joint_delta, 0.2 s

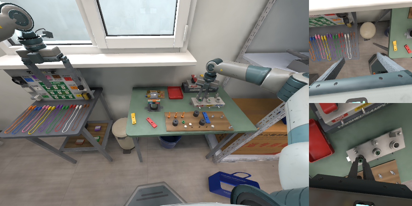R joints 90 53 -97 83 -89 82 -114, 663 -422 65, 0 0 -100, -59 -81 0, 16. L joints 109 53 -92 88 -79 103 -144, 626 394 293, 0 0 -100, 0 -100 0, 128. Torso joints 614. Base. Camera 137 -10 591, 70 -9 -71, -12 -99 0

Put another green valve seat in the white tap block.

R500498500499500500502497 B500500500
